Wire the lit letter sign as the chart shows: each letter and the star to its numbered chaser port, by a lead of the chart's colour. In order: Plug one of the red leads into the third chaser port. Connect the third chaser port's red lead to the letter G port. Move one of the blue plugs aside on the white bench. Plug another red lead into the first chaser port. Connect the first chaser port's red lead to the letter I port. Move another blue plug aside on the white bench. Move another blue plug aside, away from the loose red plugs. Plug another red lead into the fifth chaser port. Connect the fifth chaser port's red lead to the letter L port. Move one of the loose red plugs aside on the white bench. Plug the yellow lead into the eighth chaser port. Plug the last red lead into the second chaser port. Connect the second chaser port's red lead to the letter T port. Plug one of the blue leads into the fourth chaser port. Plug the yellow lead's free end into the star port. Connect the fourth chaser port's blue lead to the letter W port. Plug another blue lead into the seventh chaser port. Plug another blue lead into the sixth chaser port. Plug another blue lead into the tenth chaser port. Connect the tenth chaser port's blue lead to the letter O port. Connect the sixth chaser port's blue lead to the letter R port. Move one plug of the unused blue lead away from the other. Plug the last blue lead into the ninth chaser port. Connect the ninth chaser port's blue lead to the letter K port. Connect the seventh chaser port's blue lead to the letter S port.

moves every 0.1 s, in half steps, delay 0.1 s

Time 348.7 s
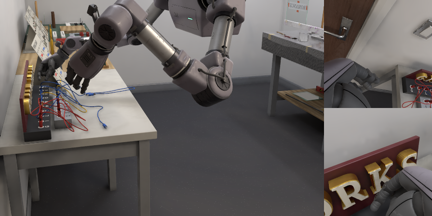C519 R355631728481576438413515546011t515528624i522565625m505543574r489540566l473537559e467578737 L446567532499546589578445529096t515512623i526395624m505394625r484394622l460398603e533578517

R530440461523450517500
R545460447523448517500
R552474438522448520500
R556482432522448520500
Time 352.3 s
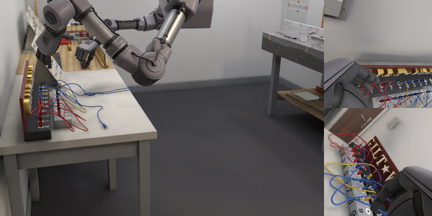C519 R401621754469593479465469412010t515529624i522564625m505544574r489540566l473537560e498571805 L406567606522546586583445508096t515512623i526395624m505394625r484394622l460398603e488578567

B501478483
B500491493
hold
hold
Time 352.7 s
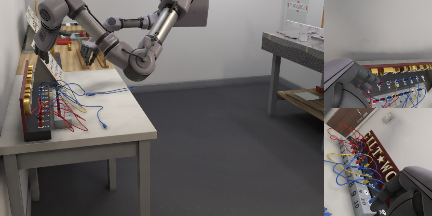C519 R403621767469593481461469413010t515529624i522564625m505544574r489540566l473537560e503571817 L402567619525546585584445505096t515512623i526395624m505394625r484394622l460398603e480578579

hold
hold
hold
hold
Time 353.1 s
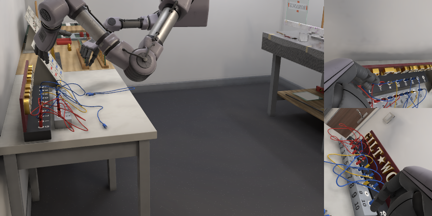C519 R403621766469593481461469413010t515529624i522564625m505544574r489540566l473537560e503571817 L402567618525546585584445505096t515512623i526395624m505394625r484394622l460398603e480578579

R502508493501494508500
R503518484504486516500
R506532475504478522500
R505538473504472528500
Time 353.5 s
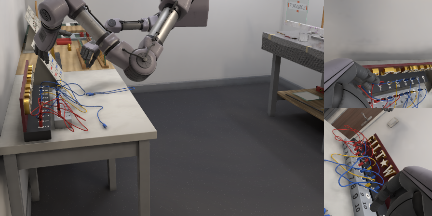C519 R403624764463591480469468410010t515529624i522564625m505544574r489540566l473537560e504574815 L402567618525546585584445505096t515512623i526395624m505394625r484394622l460398603e480578579

R505548468505466537500
R507556466508464540500
R507562466507464538500
R506560470506468534500
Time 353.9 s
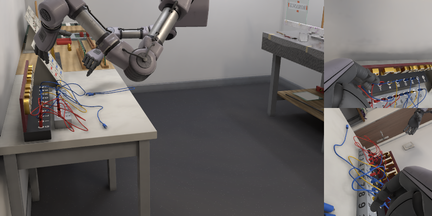C519 R404634757447580473500468405010t515529624i522564625m505544574r489540566l473537560e505584806 L402567618525546585584445505096t515512623i526395624m505394625r484394622l460398603e480578579

R502558478504474528500
R503552484504480522500
R503546490504484516500
R502538495503490509500
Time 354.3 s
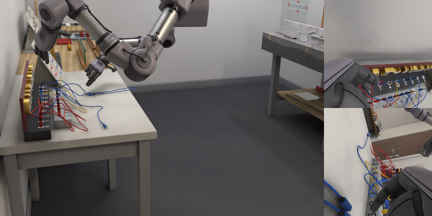C519 R404645752438570465523473406010t515529624i522564625m505544574r489540566l473537560e503592796 L402567618525546585584445505096t515512623i526395624m505394625r484394622l460398603e480578579

R499520498501494504500
R500508500
R501500502500500500500
R501500502
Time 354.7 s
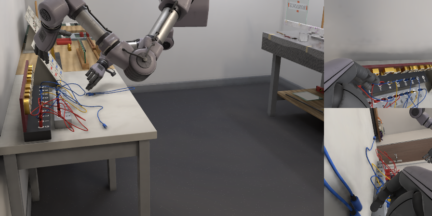C519 R404649752437568463527474407010t515529624i522564625m505544574r489540566l473537560e501594793 L402567618525546585584445505096t515512623i526395624m505394625r484394622l460398603e480578579

R500502500
R496510500
R494520500
R496526500
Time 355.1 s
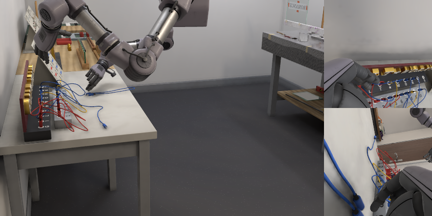C519 R404651752437568463527474407010t515529624i522564625m505544574r489540566l473537560e501595792 L402567618525546585584445505096t515512623i526395624m505394625r484394622l460398603e480578579

R496528500
R498524501
R500518500
R502514499t501499501
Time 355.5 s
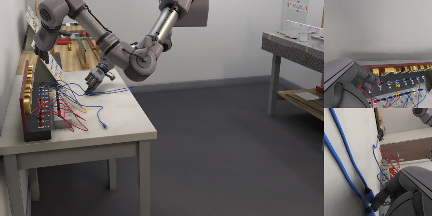C519 R403655752437568463527474407008t513530623i522564625m505544574r489540566l473537560e499596789 L402567618525546585584445505096t515512623i526395624m505394625r484394622l460398603e480578579

hold
Rt505496502
Rt506495502
Rt506496502
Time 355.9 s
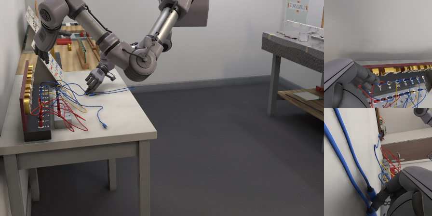C519 R403656752436568463527475407007t511532623i522564625m505544574r489540566l473537560e499597789 L402567618525546585584445505096t515512623i526395624m505394625r484394622l460398603e480578579

Rt504501501i499496500
Rt504503501
Rt504503501i500495500
Rt504504501i500494500
